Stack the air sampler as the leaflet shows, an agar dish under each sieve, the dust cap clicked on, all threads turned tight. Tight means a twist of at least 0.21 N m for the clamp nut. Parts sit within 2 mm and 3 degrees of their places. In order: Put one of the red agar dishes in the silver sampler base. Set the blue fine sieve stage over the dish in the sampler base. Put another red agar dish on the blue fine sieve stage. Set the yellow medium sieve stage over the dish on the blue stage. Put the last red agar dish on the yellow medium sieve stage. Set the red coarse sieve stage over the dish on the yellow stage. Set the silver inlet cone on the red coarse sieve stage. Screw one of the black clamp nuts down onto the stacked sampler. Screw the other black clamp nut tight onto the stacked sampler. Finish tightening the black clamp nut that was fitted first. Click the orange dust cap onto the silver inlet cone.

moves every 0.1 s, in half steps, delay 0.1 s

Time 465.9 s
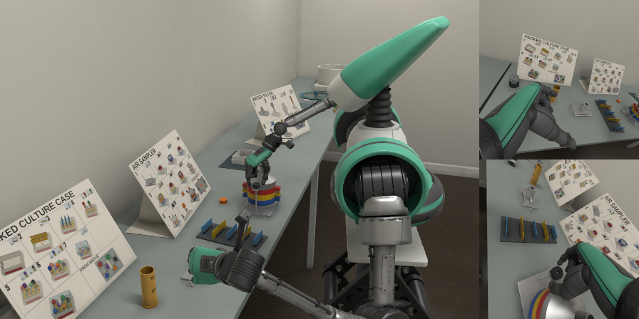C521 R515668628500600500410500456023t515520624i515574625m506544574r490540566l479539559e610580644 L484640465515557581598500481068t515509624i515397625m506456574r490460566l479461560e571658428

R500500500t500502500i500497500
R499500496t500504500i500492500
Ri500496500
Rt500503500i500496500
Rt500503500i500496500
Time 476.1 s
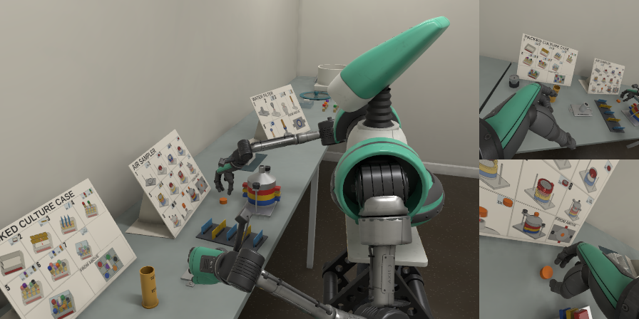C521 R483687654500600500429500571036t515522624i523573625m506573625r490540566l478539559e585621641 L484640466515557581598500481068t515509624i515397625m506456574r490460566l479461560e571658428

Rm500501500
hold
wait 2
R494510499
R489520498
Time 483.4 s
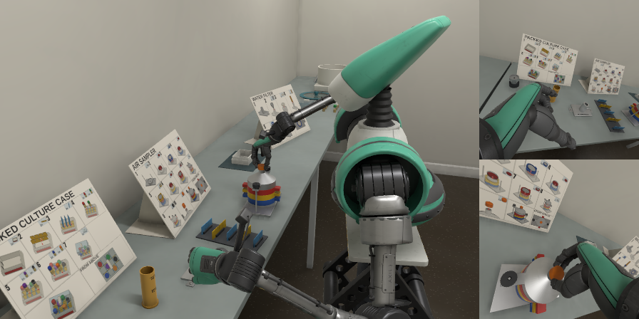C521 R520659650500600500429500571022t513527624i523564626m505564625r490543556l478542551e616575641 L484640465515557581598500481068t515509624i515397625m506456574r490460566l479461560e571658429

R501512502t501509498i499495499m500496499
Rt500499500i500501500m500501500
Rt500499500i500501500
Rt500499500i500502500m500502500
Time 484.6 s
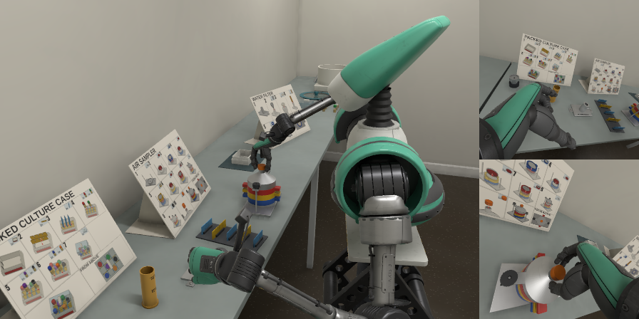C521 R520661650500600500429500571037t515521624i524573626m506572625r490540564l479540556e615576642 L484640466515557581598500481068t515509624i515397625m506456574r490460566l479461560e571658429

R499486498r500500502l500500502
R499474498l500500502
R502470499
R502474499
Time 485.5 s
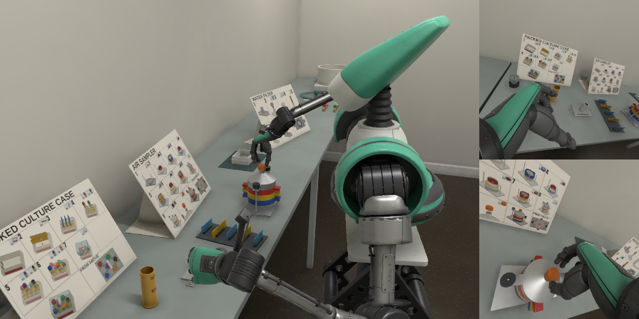C521 R520654650500600500429500571037t515521624i524573626m506572625r490540566l479540559e617573640 L484640466515557581598500481068t515509624i515397625m506456574r490460566l479461560e571658429

hold
Rt500505500i500494500m500495500
Rt500504500i500496500m500495500
Rt500504500i500496500m500495500
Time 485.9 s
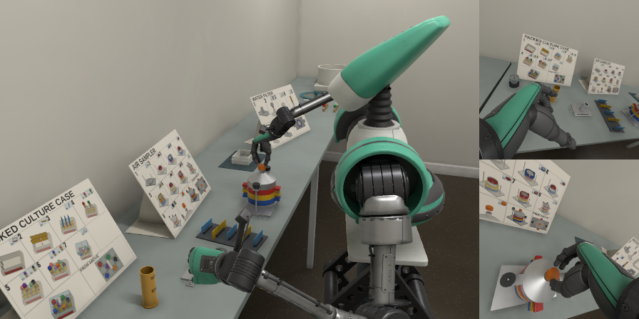C521 R520654650500600500429500571024t515527624i524565625m506566625r490540566l479540559e617573640 L484640466515557581598500481068t515509624i515397625m506456574r490460566l479461560e571658429

Rt500504500i500495500m500495500
Rt500504500i500496500m500495500
Rt500504500i500495500m500495500
Rt500504500i500495500m500495500
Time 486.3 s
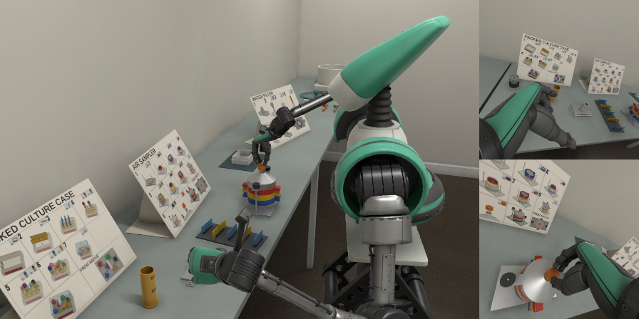C521 R520654650500600500429500571014t515531624i524560625m506560625r490540566l479540559e617573640 L484640466515557581598500481068t515509624i515397625m506456574r490460566l479461560e571658429

Rt500504500i500495500m500495500
Rt500504500i500495500m500495500
Rt500505500i500495500m500495500
Rt500505500i500496500m500496500
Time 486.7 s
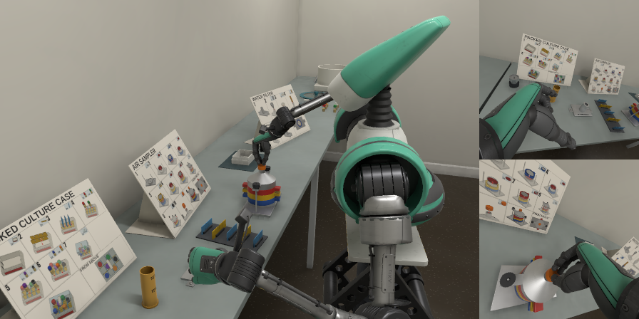C521 R520654650500600500429500571001t515537624i524553626m506553625r490540566l479540559e617573640 L484640466515557581598500481068t515509624i515397625m506456574r490460566l479461560e571658429

Rt500505500
R500502500t500505500
R500508500t500505498i499496499m500497499
R500512500t502518492i497490496m499491495r500500498l500500498
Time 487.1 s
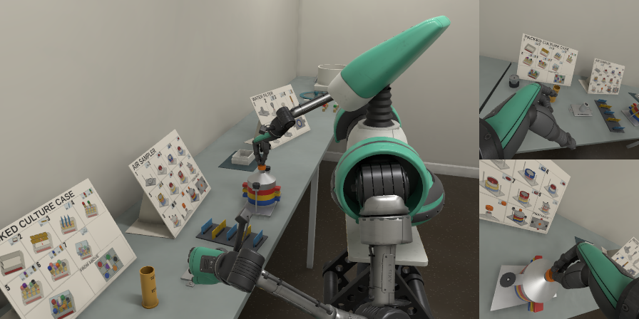C521 R520655650500600500429500571000t515541625i524551626m506551626r490540566l479540559e617573640 L484640466515557581598500481068t515509624i515397625m506456574r490460566l479461560e571658429

R500518500t502519492i497490496m499490495r500500497
R500522500t505533482i495483491m498484490r500500497l500500497
R503526501t506538477i495481489m498482488r500500497
R503526501r500500497l501501498
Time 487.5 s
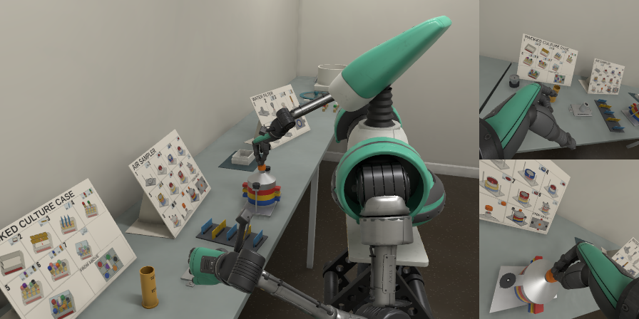C521 R520655650499600501429499571000t515545623i523548625m506547624r490540563l479540556e617574641 L484640465515557581598500481068t515509624i515397625m506456574r490460566l479461560e572658429

R502526499i494482490m498484489r500500497l501501498
Rt506535478r500500497l500501498
Rt505531482i495485492m499486491l500500498
Rt505529483i495486493m499487491r500501498l500500498
R503528498t505530483m499486491
R503532498t505531481i495486492r500501498l500501499
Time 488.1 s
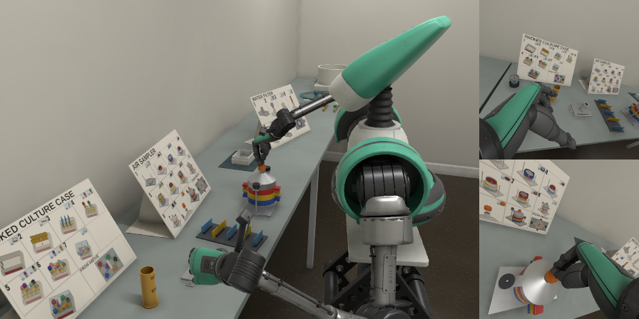C521 R519656650499600501429498571000t515546622i524547624m505547624r490541558l479541553e616574641 L484640465515557581598500481068t515509624i515397625m506456574r490460566l479461560e572658429

R503538498t505530482i495486493r499501499l500501499
R503542498t506531482
R504544499t506532480i495484492m499485490r500501499
Rt506530482i496486492m499486491r500501499
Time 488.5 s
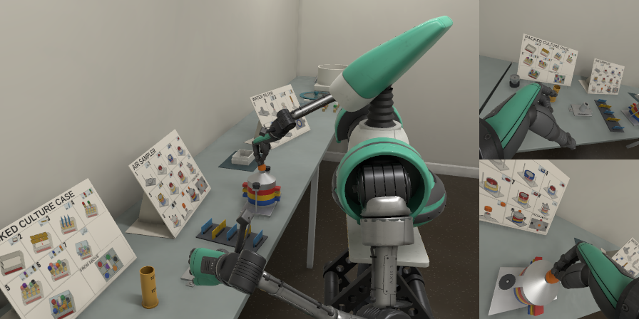C521 R519656650498600502429497571000t514547622i523547624m505547624r490542557l478542552e616574641 L485640465515557581598501481068t515509624i515397625m506456574r490460566l479461560e572658429

R504546499t505528484i496487493m499487492
hold
R504536499t506531481i495485492m499486491
R504518499
R503504498
R502492496t505530483i495486493
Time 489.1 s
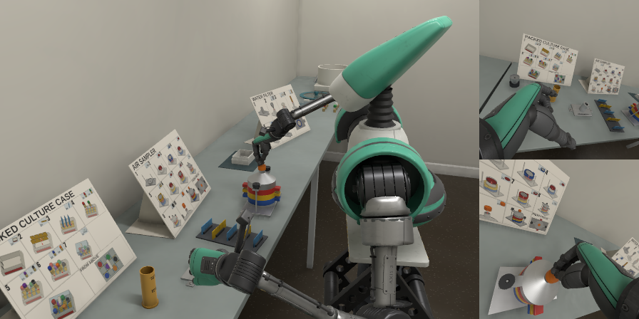C521 R519656650499600501429498571000t515547622i524547624m505547624r490542557l478542552e617574641 L484640465515557581598500481068t515509624i515397625m506456574r490460566l479461560e572658429

R501488494t504525486i495489494m499489493r500500501
R502488496t502505496i499501499m500503498r500499502l500500502
Rt500482502i499517501m501515501r500498506l500499504
Rt499474503i499522502m501519502r500499505l501498507
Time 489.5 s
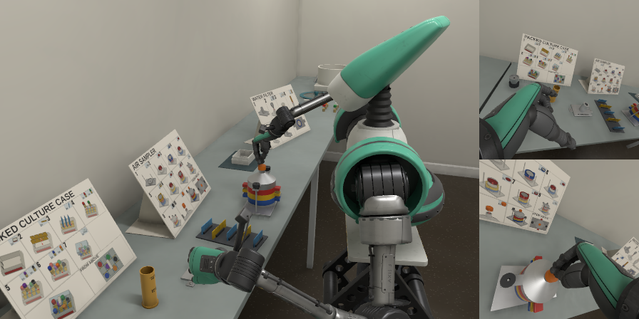C521 R520654649500600500429500571000t516548622i526548624m506549624r490542558l478542552e617573640 L484640465515557581598500481068t515509624i515397625m506456574r490460566l479461560e571658429

Ri500516500m500518502
Ri499509500m500511501r500500502l500499503
Rr500500502
Rr500500502l500499501
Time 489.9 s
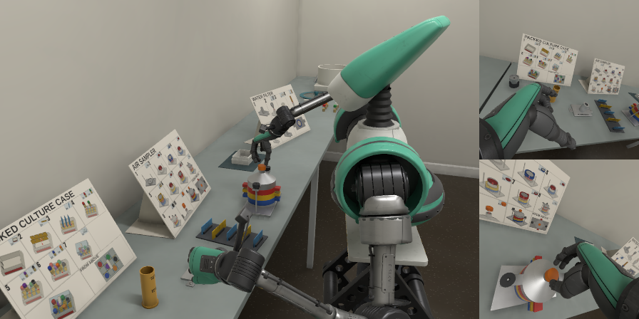C521 R520654650500600500429500571031t515523625i524569625m506570625r490541563l479540559e617573640 L484640466515557581598500481068t515509624i515397625m506456574r490460566l479461560e571658429

Rr500500502
hold
R498506501
R500516500r500500501
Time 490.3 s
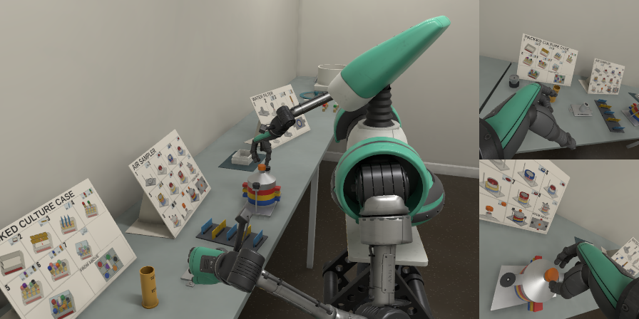C521 R520654650500600500429500571035t515522625i523571626m506572625r490540565l478539560e617573640 L484640466515557581598500481068t515509624i515397625m506456574r490460566l479461560e571658429

R500524500
R500526500
R500520500
R500512500
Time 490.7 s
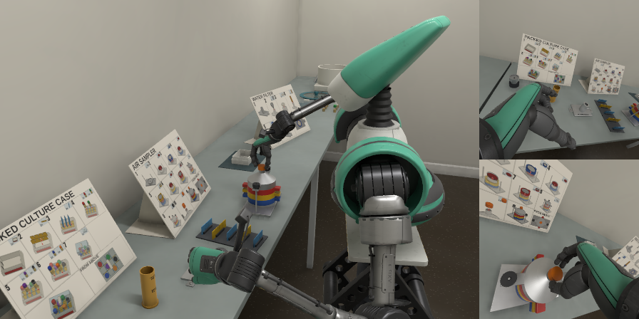C521 R520659649500600500429500571035t515522625i523571626m506572625r490540566l478539560e616575641 L484640466515557581598500481068t515509624i515397625m506456574r490460566l479461560e571658429

hold
R500502500
hold
hold
hold
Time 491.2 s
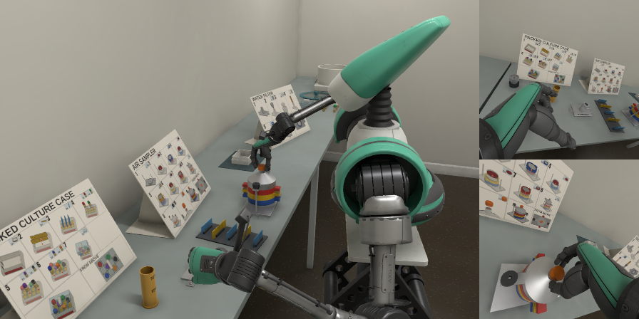C521 R520660650500600500429500571035t515522625i523571626m506572625r490540566l478539560e615575642 L484640466515557581598500481068t515509624i515397625m506456574r490460566l479461560e571658429

Rt500506500i500495500m500495500
hold
Rt500506500i500494500m500495500
Rt500500499i500494500m500495500
Ri500497500m500499500
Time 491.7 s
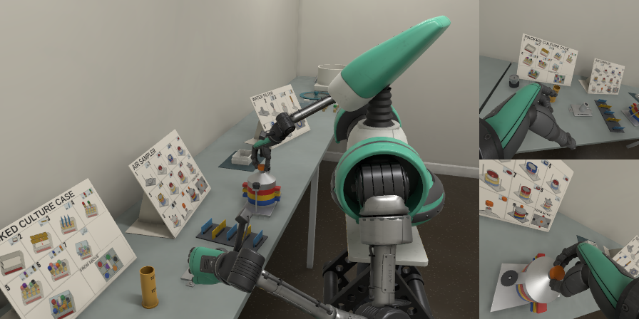C521 R520660649500600500429500571026t515525625i524566626m506567626r490540566l478539560e616575642 L484640465515557581598500481068t515509624i515397625m506456574r490460566l479461560e571658429

Rt500507499i500498499m500498499r500500499l500501499
Rt501511499r500500497l501500498
Rm500498499l501500497
Rt501508498i500498499r500500497l501500497
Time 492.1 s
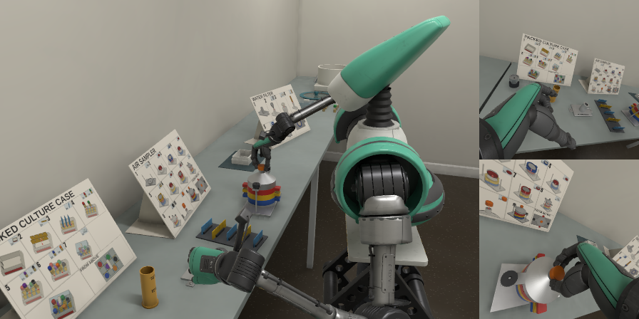C521 R520660649500600500429500571025t515526625i524565625m506566626r490540564l479539558e615575642 L484640466515557581598500481068t515509624i515397625m506456574r490460566l479461560e571658429

Ri499497499m500497499r500500497
R498498501r500500497l500501498
R498494501
R500492500
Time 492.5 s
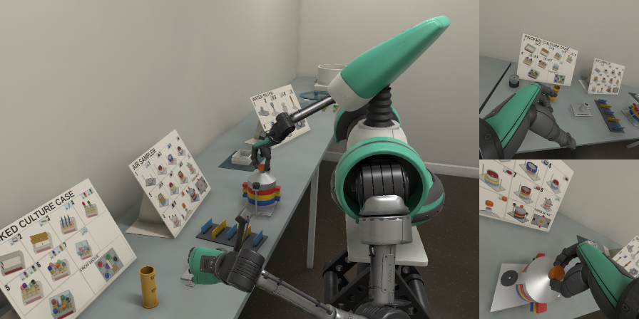C521 R520660649500600500429500571025t515526624i523565625m507566625r490540561l479540555e616575642 L484640466515557581598500481068t515509624i515397625m506456574r490460566l479461560e571658429

R500490500r500501499l500501499
R500490500
hold
hold
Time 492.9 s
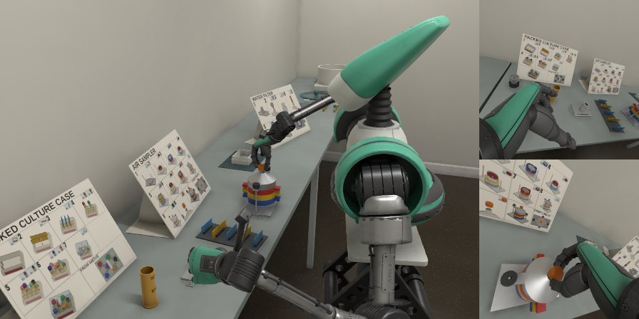C521 R520659649500600500429500571025t515526625i523565625m507566625r490541560l479541554e616575641 L484640466515557581598500481068t515509624i515397625m506456574r490460566l479461560e571658429

hold
Rt500504500i500499500m500499500
Rt500501500i500501500m500501500
Rt500499500
R500498500t500499500i500502500m500502500
Rt500498500i500502500m500502500
Rt500497500i500503500m500503500
